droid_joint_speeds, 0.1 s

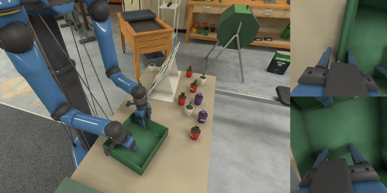R joints -5 3 99 20 -98 -80, 451 -105 819, 1 34 -94, 100 -2 0, 70. L joints -24 2 103 -4 -95 23, 449 64 823, 18 -1 -98, -2 -100 1, 50. Torso joints 692. Base. Camera 792 -465 1573, -41 64 -65, 85 52 -3

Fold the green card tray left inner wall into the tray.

[0.00, 0.00, 0.00, 0.00, 0.00, 0.00, 0.26, 0.01, 0.00, -0.01, 0.01, 0.00, -0.01, 0.89, 0.000, 0.000, 0.000, 0.00]
